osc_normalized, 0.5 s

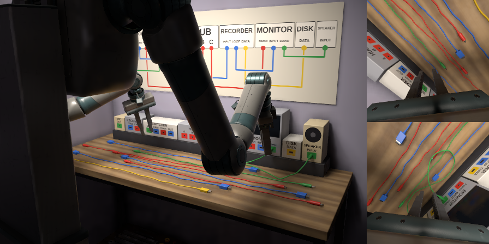R 639 -211 108, 30 0 -95, 75 61 24, 29. L 572 334 106, 36 11 -93, -84 47 -27, 30. Base. Camera -462 -749 515, 74 62 -24, 64 -77 -3

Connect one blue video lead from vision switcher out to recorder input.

[-0.008, 0.202, -0.036, -0.038, -0.060, -0.390, 0.55, -0.074, 0.750, -0.015, -0.016, -0.021, 0.347, 0.54, 0.000, 0.000, 0.000]
